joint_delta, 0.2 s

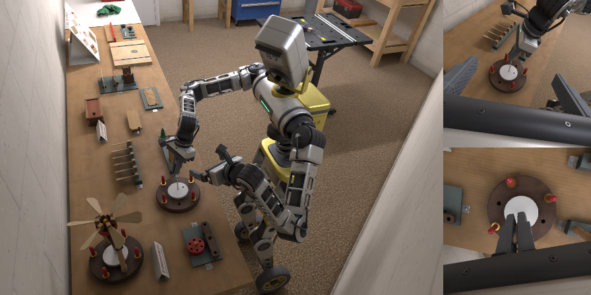R joints 76 10 -75 91 -118 91 50, 478 41 159, 28 13 -95, 42 -91 0, 4. L joints 31 43 11 118 102 -95 157, 404 216 337, 32 -82 -47, -93 -37 0, 110. Torso joints 467. Base. Camera 636 944 1101, -26 -70 -67, -95 31 5

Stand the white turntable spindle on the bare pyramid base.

R499500499500499499500516 B500500500
